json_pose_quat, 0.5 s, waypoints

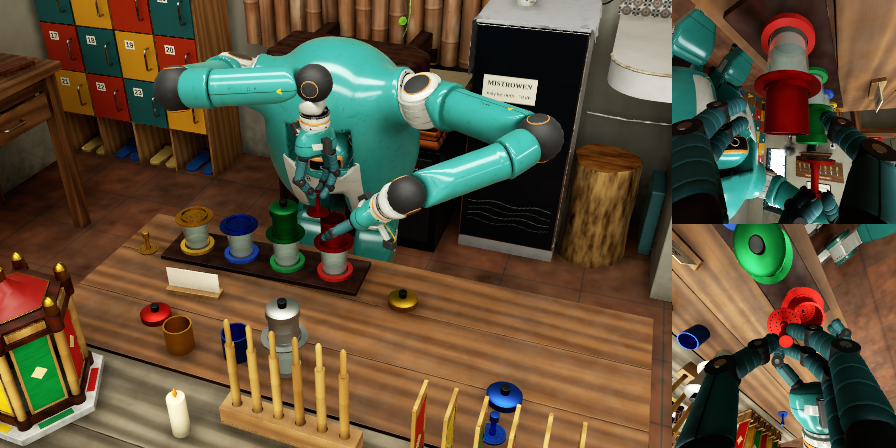R 398 84 992, 1 0 -100, -83 56 -1, 4, tips 0 -12 145, 12 10 147, -12 6 146. L 381 135 900, -38 -65 -66, 86 -51 1, 78, tips 0 48 146, 12 -47 147, -12 -47 147. Base. Camera 1580 525 1723, -80 -27 -54, -31 95 -2
{"right": {"position": [0.398, 0.084, 0.992], "rotation": [0.002, -0.471, 0.882, -0.004], "gripper": 0.004, "thumb": [0.000, -0.012, 0.145], "index": [0.012, 0.010, 0.147], "middle": [-0.012, 0.006, 0.146]}, "left": {"position": [0.381, 0.135, 0.900], "rotation": [0.207, 0.794, 0.449, -0.354], "gripper": 0.078, "thumb": [0.000, 0.048, 0.146], "index": [0.012, -0.047, 0.147], "middle": [-0.012, -0.047, 0.147]}, "base": [0.000, 0.000, 0.000]}

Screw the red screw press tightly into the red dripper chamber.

{"right": {"position": [0.374, 0.112, 0.978], "rotation": [0.000, -0.511, 0.860, -0.001], "gripper": 0.000, "thumb": [0.000, -0.001, 0.140], "index": [0.012, -0.001, 0.142], "middle": [-0.012, -0.001, 0.143]}, "left": {"position": [0.372, 0.115, 0.887], "rotation": [0.261, 0.741, 0.468, -0.405]}}
